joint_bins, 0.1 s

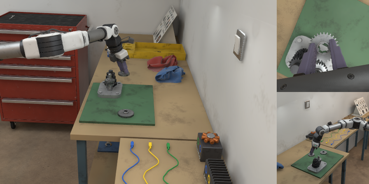R joints 2 101 -97 73 -88 67 28, 815 401 138, 28 25 -93, 70 -72 1, 25. Torso joints 635. Camera 1034 -1051 699, -9 90 -42, 99 12 4

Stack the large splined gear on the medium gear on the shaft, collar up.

136 131 132 143 131 129 127 0 128
